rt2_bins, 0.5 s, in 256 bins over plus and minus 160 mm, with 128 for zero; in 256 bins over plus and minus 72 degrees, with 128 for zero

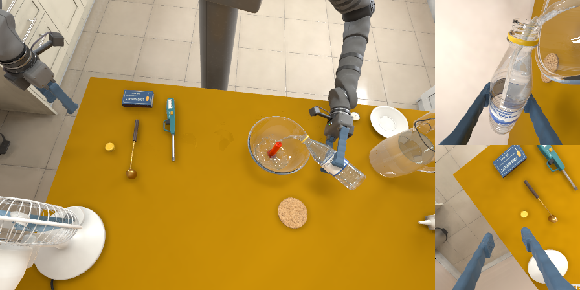R 568 -282 986, 0 0 -100, 19 98 0, 56. L 462 515 893, 100 0 -2, -2 -3 -100, 55. Camera 795 221 1585, -38 -8 -92, -31 95 5

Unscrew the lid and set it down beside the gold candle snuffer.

0 128 128 128 128 128 128 139 127 127 129 130 126 128 150
